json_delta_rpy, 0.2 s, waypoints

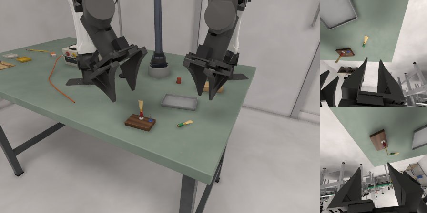R 407 -135 117, 34 45 -83, -77 64 4, 72. L 424 90 110, 21 -30 -93, 77 64 -3, 32. Camera 900 -83 363, -85 9 -51, 10 100 1

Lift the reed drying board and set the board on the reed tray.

{"right": {"position": {"x": -4.9, "y": 18.6, "z": 2.9}, "rotation": {"roll": 2.1, "pitch": -4.3, "yaw": 5.6}}, "left": {"position": {"x": -1.5, "y": -6.1, "z": 0.7}, "rotation": {"roll": -0.4, "pitch": -0.4, "yaw": -1.1}}}
